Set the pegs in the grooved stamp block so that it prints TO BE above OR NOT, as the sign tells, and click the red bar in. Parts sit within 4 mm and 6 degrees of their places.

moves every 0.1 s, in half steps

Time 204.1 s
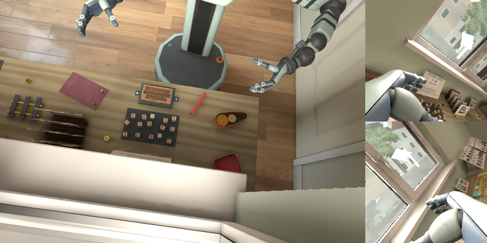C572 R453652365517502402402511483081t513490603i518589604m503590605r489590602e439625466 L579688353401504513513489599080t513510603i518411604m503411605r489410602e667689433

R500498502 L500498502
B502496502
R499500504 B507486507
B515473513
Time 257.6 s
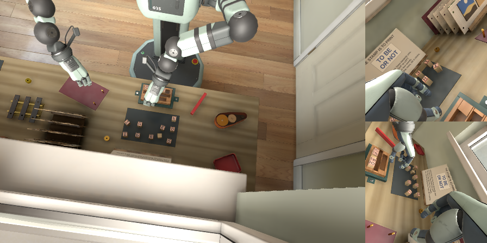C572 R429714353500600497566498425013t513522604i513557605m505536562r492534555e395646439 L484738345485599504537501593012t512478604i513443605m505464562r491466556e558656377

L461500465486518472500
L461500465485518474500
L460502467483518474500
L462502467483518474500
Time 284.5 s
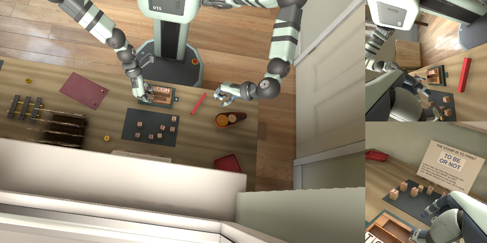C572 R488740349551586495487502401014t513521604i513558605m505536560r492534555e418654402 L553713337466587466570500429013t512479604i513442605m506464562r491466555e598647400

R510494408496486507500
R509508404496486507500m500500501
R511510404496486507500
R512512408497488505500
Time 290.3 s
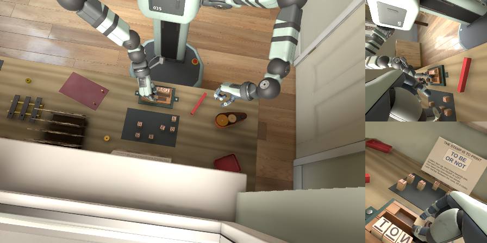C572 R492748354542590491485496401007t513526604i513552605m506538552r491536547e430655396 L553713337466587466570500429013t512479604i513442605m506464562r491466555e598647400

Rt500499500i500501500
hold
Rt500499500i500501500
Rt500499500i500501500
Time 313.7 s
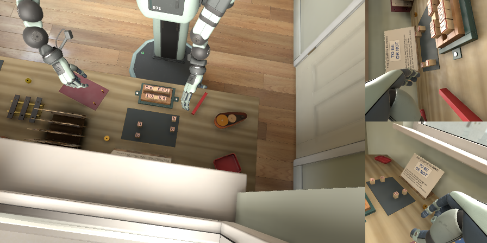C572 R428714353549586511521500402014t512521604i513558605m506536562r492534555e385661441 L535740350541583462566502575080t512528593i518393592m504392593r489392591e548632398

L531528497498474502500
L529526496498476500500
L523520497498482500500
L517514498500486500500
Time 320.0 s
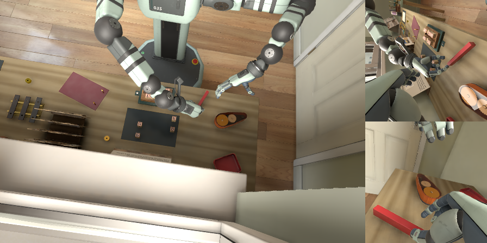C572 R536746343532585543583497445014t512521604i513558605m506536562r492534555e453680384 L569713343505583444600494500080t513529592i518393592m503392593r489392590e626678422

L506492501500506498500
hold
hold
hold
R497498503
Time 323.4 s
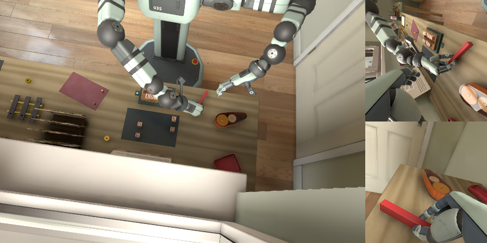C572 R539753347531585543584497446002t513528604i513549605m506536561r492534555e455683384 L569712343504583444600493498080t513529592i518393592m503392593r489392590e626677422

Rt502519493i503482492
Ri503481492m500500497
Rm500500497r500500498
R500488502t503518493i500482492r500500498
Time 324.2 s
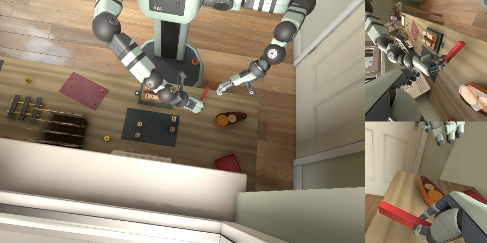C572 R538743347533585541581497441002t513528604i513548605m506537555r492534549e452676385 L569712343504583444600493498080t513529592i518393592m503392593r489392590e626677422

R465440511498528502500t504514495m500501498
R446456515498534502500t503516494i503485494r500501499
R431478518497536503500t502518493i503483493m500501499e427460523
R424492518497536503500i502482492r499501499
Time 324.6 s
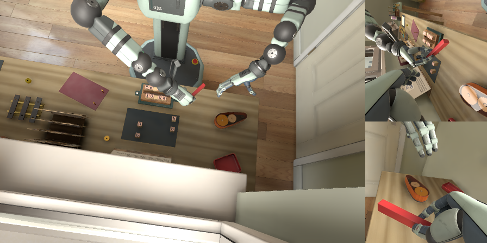C572 R529735349539586532566497425002t514528604i516548605m506538553r492535548e439665389 L569712343504583444600494498080t513529592i518393592m503392593r489392590e626677422

R424498518497534503500t502518493
R424500518497534503500t503518493i500481491
R424498518497536503500
R424498518499536506500
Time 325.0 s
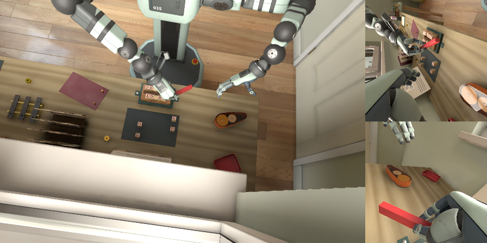C572 R511735353544588517541497409002t513528604i513548605m506538553r491536547e426659395 L569712343504583444600494498080t513529592i518393592m503392593r489392590e626677422

R424498520499534506500t505518494i503483493
R424500518499534504500
R426500519499536504500t503517494i503484493
R426500519499536504500t501515494i500484493e469486528
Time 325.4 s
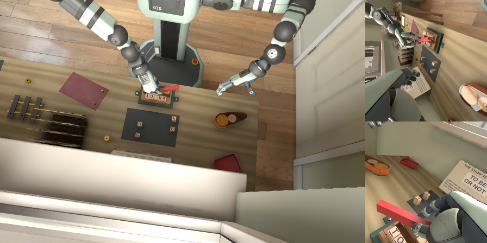C572 R495735356544590505516497401002t515529604i517548606m506538553r491536547e417654403 L569712343504583444600493498080t513529592i518393592m503392593r489392590e626677422

R426500519499536506500t501512496i499486494e474486527
R429504517499534506500t502511496i500488495
R437510515499530504500i502489496
R450514514502524502500t501512496
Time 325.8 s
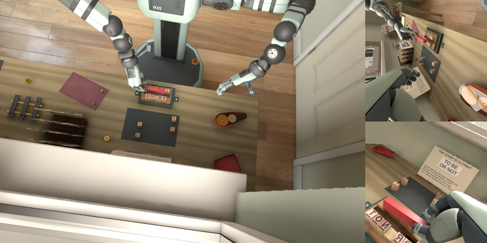C572 R482736359541591495495497400003t515528604i513548605m506538553r491536547e413651408 L569712343504583444600494498080t513529592i518393592m503392593r489392590e626677422

R463514510502518502500t501515495i503485494
R476510507500512502500t501518493i503483492
R491504504500506502500i503482492
hold
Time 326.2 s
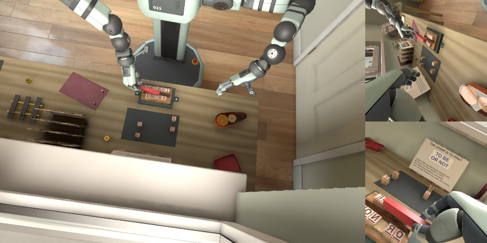C572 R477739360539592491485497401002t515528604i513548605m506538553r491536547e413650408 L569712343504583444600493498080t513529592i518393592m503392593r489392590e626677422

Rt501519493
hold
Ri503482492
Rt500518493
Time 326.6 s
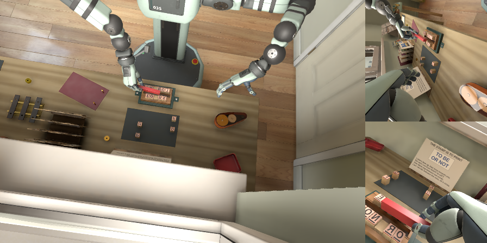C572 R477739360539592491485497401002t515529604i516548605m506538553r491536547e413650408 L569712343504583444600493498080t513529592i518393592m503392593r489392590e626677422

R500500502t500517494i502483493
Rt502516494
Rt505515495
Rt507513495
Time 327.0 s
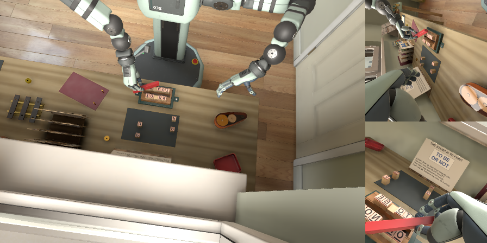C572 R477739360539592491485497401000t510530603i521547605m506538553r491536547e413650408 L569712343504583444600493498080t513529592i518393592m503392593r489392590e626677422

Rt508511496i495487494
Rt508509497i494489495
Rt507509498i495490496
Rt505509497i499492497
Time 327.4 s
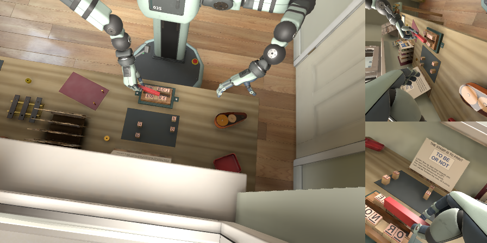C572 R477739360539592492485497401003t517527604i513548605m506538553r491536547e413650408 L569712343504583444600493498080t513529592i518393592m503392593r489392590e626677422

Rt501509497i501494498
Rt499508497i501494498
Rt498508498
Rt498507498
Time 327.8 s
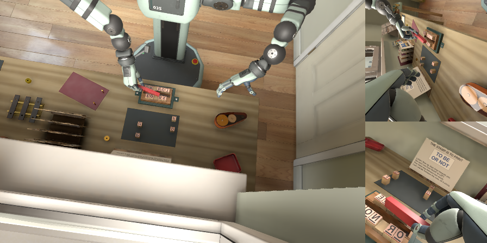C572 R477739360539592492485497401003t516528604i513549605m506538553r491536547e413650408 L569712343504583444600493498080t513529592i518393592m503392593r489392590e626677422

hold
R499498504496494499500m500500501
R497498503492486498500
R497500503488480497500
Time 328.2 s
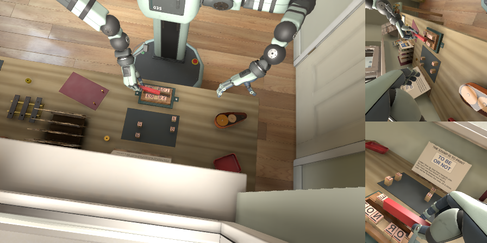C572 R477739360539591491490495401003t515528604i513549605m506538553r491536547e410652409 L569712343504583444600494498080t513529592i518393592m503392593r489392590e626677422

R497500503488478497500
R497500503488480499500
R497500503488482499500
R499508504
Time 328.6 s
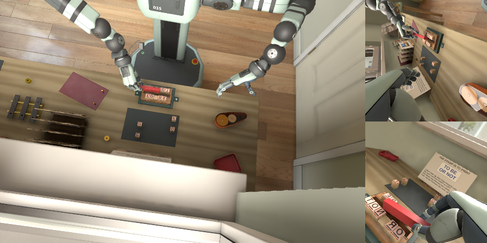C572 R476739360542590489506485401003t515528604i513549605m506538554r491536547e401659412 L569712343504583444600493498080t513529592i518393592m503392593r489392590e626677422

R500514502498496498500t499507498r501500501
R500510502
hold
hold
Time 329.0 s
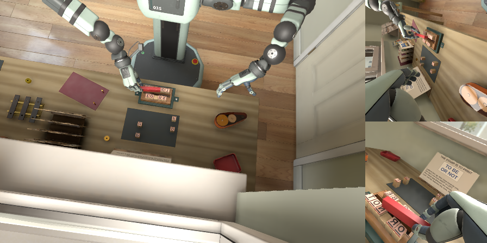C572 R477741360543590489506485401003t514528604i513549605m506538554r492536548e400662412 L569712343504583444600493498080t513529592i518393592m503392593r489392590e626677422

R498498500506508499500t499507498
R498498500513516499500
R500498500509516498500
R500500502504514499500
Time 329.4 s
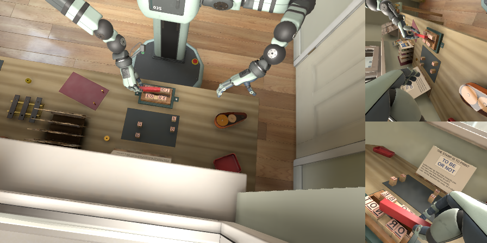C572 R477741360543590491497491400003t513528604i513549605m506538554r492536548e404658410 L569712343504583444600494498080t513529592i518393592m503392593r489392590e626677422

R500504502
R499510504500504502500
R497512503
R498510502500500500500
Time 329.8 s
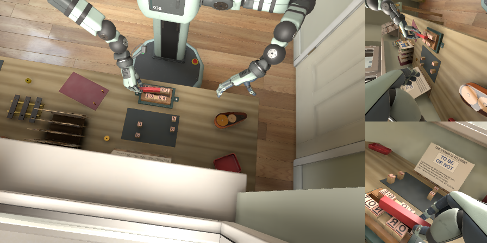C572 R477743360542590490494491401003t513528604i513549605m506538554r492536548e406658408 L569712343504583444600493498080t513529592i518393592m503392593r489392590e626677422

R500506502
hold
hold
hold
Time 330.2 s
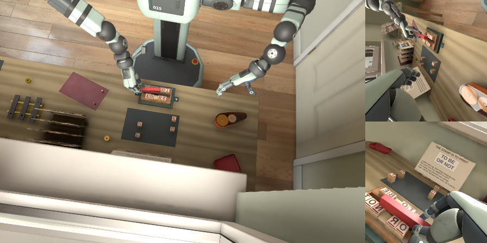C572 R477744360542590490494492401003t513528604i513549605m506538554r492536548e406659408 L569712343504583444600493498080t513529592i518393592m503392593r489392590e626677422

R500494502
R498490502
R498490502
R500492502
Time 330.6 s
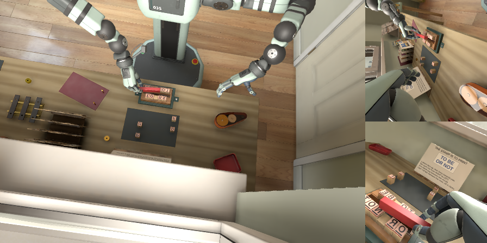C572 R476742360542590490494492401003t513528604i513549605m506538554r492536548e406658409 L569712343504583444600493498080t513529592i518393592m503392593r489392590e626677422

R500494502
hold
hold
hold
R498490502
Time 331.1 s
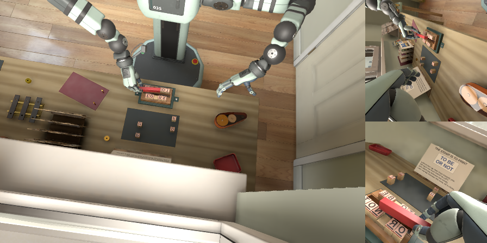C572 R477742360542590490494492401003t513528604i513549605m506538554r492536548e406657409 L569712343504583444600493498080t513529592i518393592m503392593r489392590e626677422

R498482502
R500476502
R499476504
R499482504500504500500
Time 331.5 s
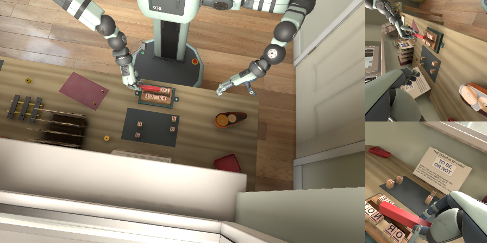C572 R476737360542590490494492401003t513528604i513549605m506538554r492536548e406654411 L569712343504583444600493498080t513529592i518393592m503392593r489392590e626677422

R498488502502510498500
R500492502504512499500
R500494502504512501500
R500496502502510500500
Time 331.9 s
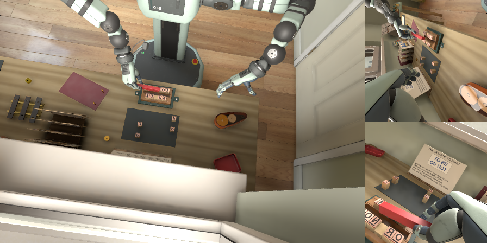C572 R476736360541590488485494401003t513528604i513549605m506538554r492536548e410650411 L569712343504583444600493498080t513529592i518393592m503392593r489392590e626677422

R500498502500508500500
Re501504496
hold
hold
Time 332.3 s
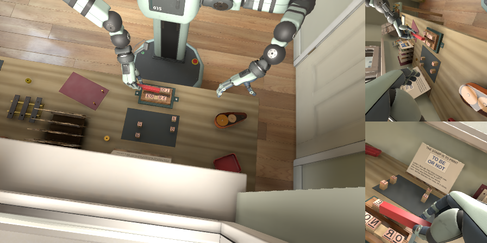C572 R477736360541590487483494402003t513528604i513549605m506538554r492536548e412650410 L569712343504583444600493498080t513529592i518393592m503392593r489392590e626677422

hold
R500506502
R500514502
R498520502
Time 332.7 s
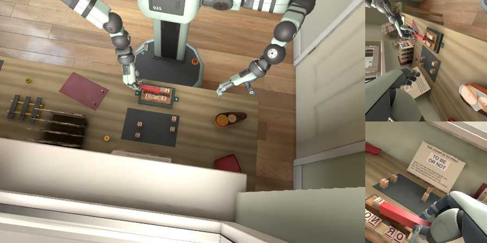C572 R477737360541590487483494402003t513528604i513549605m506538554r492536548e412651409 L569712343504583444600493498080t513529592i518393592m503392593r489392590e626677422

R498520502
R500520502
R500518502
R500518502
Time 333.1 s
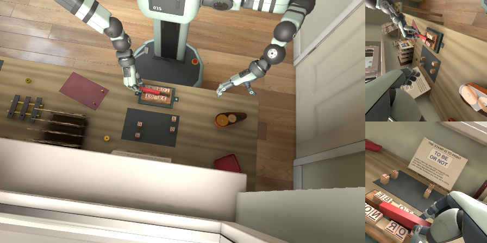C572 R477742360541590487483494402003t513528604i513549605m506538554r492536548e412654406 L569712343504583444600493498080t513529592i518393592m503392593r489392590e626677422

R500514502
R500512502
R500512502
R500510502
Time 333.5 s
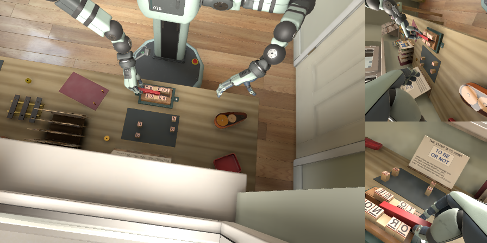C572 R477745360541590487483494402003t513528604i513549605m506538554r492536548e412656405 L569712343504583444600493498080t513529592i518393592m503392593r489392590e626677422

R500508502
hold
hold
hold
Rt501503499i501496499 Lt500497502i500504503m500503503r500504503
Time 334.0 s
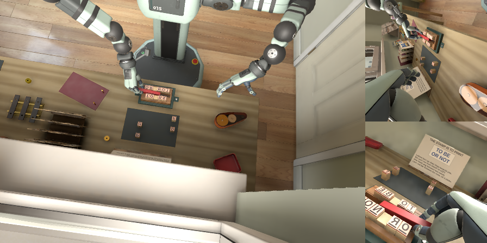C572 R477746360541590487483494402003t513528604i513549605m506538554r492536548e412657404 L569712343504583444600493498080t513529592i518393592m503392593r489392590e626677422

Rt501500500i500499500 Lt500493504i500507505m500507505r500507505
R500500502t500499500i500501500 Lt499490506i500510507m500510507r500510507
Lt500490506i500511507m500511507r500511507
Rt500499500i500501500 Li500511507m500511507r500511507
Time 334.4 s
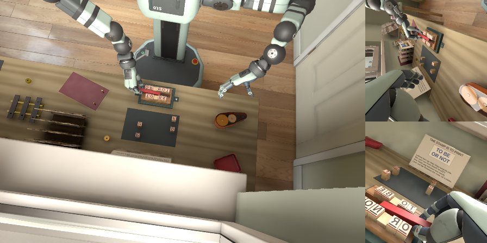C572 R477746360541590487483494402005t513526604i513550606m506538554r492536548e413657404 L569712343504583444600493498080t513521597i518401598m503400599r489400596e626677422

Rt500499500i500501500 Lt500495503i500505503m500505503r500505503
Rt499495500i499506500 Lt500496503i500505503m500505503r500504502
Rt500494500i499507499m500499504r500499503 Lt500495503
Rt500496500i499506500m500500504r500499504 Lt500502498i500503501m500502500r500502501
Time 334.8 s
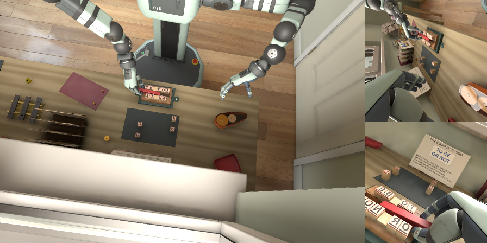C572 R477746360541590487483494402011t512522604i513555605m506537555r492536549e413657404 L569712343504583444600493498080t513514602i518411604m503409605r489409601e626677422

Rt500499500m500499506r500499505 Lt500501500i499500500m500501500
Ri500501500r500499504 Lt500497501m500501500
Rr500499503 Lt500491503i500502501m500502501
Rm499500502 Lt500487504i500505502m500503501
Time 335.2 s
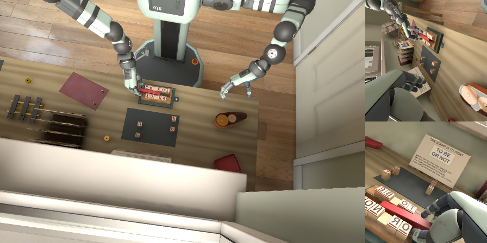C572 R477746360541590487483494402014t512521604i513558605m506536560r492534554e413657404 L569712343504583444600493498080t513511603i517412604m503411605r489410602e626677422

Rr500500501 Lt500488503i500506502m500504501
R495486503m500500502 L487500505t500503499i500498499m500499500
R491464502 L465504509t500508498i500495498
R473444502500498498500 L441510516e494492482
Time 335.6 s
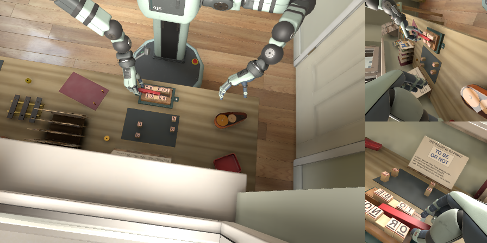C572 R476743360541590487483494402014t512521604i513558605m505536562r492534555e412654406 L566713343504583444600493498080t513507604i517415606m503412605r489410602e626676422

R446432503503492497500 L420514519e488482473
R420436499503488495500 L405516522e479466465
R404446498502486492500 L399514523
R398454496502486492500 L399516523
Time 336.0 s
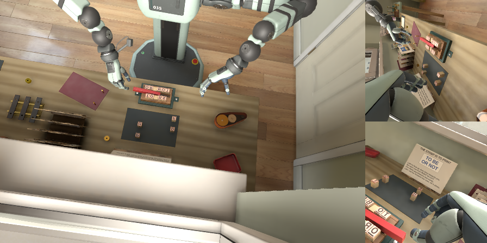C572 R461730360545589492490496401014t512521604i513558605m506536563r492534555e393656427 L547716347504583444600493498080t513511603i517415605m503411605r489410602e621670414

R400458497504484493500 L401518521
R400458497504484493500 L403518522
R398458496504484493500e466548562 L403516522
R406460498503486495500 L403516522
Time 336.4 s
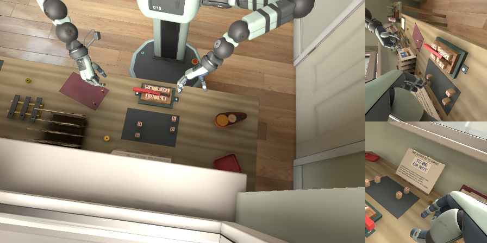C572 R443722359550586498500498400014t512521604i513558605m506536563r492534555e382667445 L529720351504583444600493498080t513511603i517415605m503411605r489410602e609657402

R418466499503488495500 L403518522498500500500
R445476498503490497500 L403518522
R477488501 L403518522
L405520520
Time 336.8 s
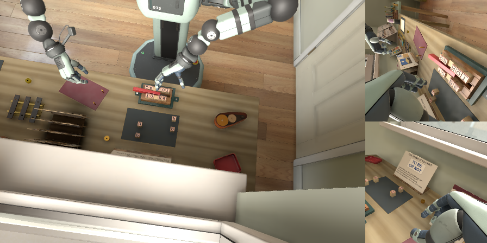C572 R427716358553584505508500400014t512521604i513558605m506536563r492534555e380669448 L504725356505583444600493498080t513511603i517415605m503411605r489410602e587648390

R503498503 L405526520
L410530519
L417534517
L430532511
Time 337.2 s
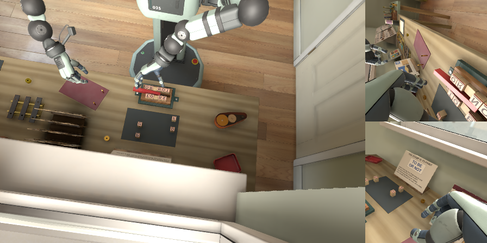C572 R427716358553585505508500400014t512521604i513558605m506536563r492534555e380669448 L487730359505583444600493498080t513511603i517415605m503411605r489410602e563647383

L449526509
L470514506e466518488
L489504504
hold
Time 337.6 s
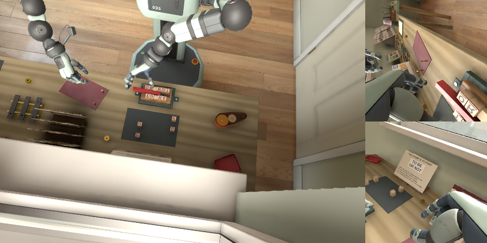C572 R427716358553585505508500400014t512521604i513558605m506536563r492534555e380669448 L477735361505583444600493498080t513511603i517415605m503411605r489410602e554649381

hold
hold
hold
hold
R504498501 L506500499
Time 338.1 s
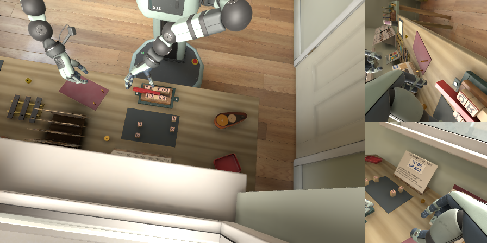C572 R428716358553585505508500400014t512521604i513558605m506536563r492534555e380669448 L477735361504583444600493498080t513511603i517415605m503411605r489410602e554649381

hold
hold
L504498501
hold
L502500502
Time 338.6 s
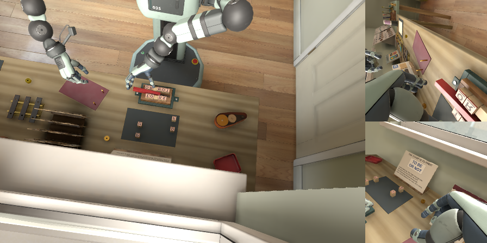C572 R428716358553585505508500400014t512521604i513558605m506536563r492534555e381669448 L477735360504583444600493498080t513511603i517415605m503411605r489410602e555650381

L498512502500506500500
L498524500500514500500
L506524499500512500500
L516520500500506502500
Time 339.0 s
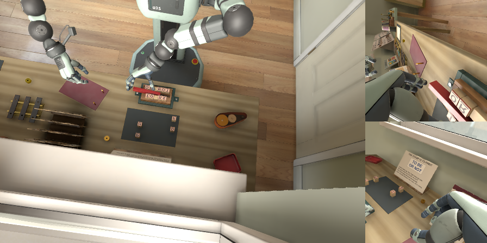C572 R428716358553585505508500400014t512521604i513558605m506536563r492534555e381669448 L477739360501583444599493491080t513511603i517415605m503411605r489410602e556653379

L522512501
L522506501
L523504499
L525504497
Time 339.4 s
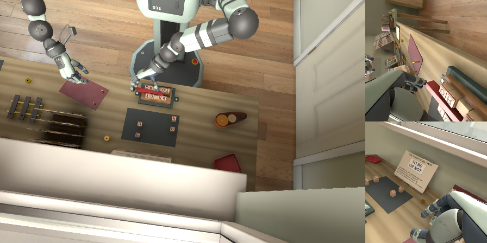C572 R428716358553585505508500400014t512521604i513558605m506536563r492534555e381669448 L481741360500582443599494490080t513511603i517415605m503411605r489410602e561655378

L527504498
L527502498
L523502499
L518502500
